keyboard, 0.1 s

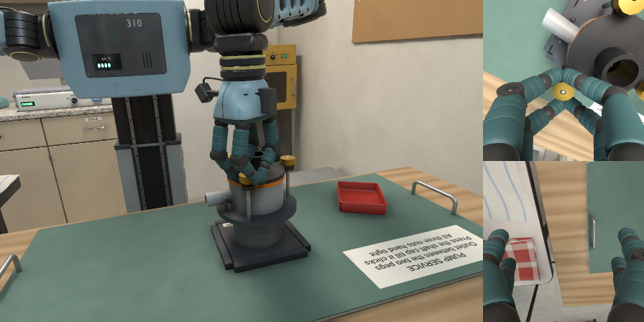R -459 79 423, 0 100 0, 99 0 17, 112, tips 19 -66 131, 19 66 131, -19 66 131, -19 -66 131. L 2 165 420, 0 100 0, 67 0 75, 0, tips 19 5 129, 19 -7 131, -19 -4 128, -19 8 131. Base. Camera 322, -1 33 94, 100 4 0

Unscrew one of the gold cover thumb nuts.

L> z12
